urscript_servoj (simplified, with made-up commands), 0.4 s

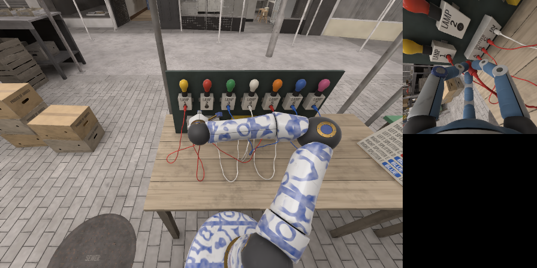R joints 40 61 97 127 59 -80 99, 573 160 292, 85 1 -53, -53 2 -85, 11, tips 0 -11 146, 14 5 146, -14 5 146. Torso joints 569. Base. Head 0 46. Camera 21 151 774, 70 0 -72, 0 -100 0
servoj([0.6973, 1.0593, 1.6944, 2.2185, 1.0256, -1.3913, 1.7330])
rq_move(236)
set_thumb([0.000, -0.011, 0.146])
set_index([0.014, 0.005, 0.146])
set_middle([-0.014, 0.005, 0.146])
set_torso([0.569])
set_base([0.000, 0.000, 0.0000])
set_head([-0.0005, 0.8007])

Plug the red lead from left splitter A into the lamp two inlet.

servoj([0.7175, 1.1486, 1.5743, 2.0185, 0.9181, -1.2103, 1.5806])
rq_move(255)
set_thumb([0.000, -0.010, 0.145])
set_index([0.007, 0.002, 0.143])
set_middle([-0.008, 0.003, 0.143])
set_base([0.000, 0.000, 0.0003])
set_head([-0.0027, 0.8003])
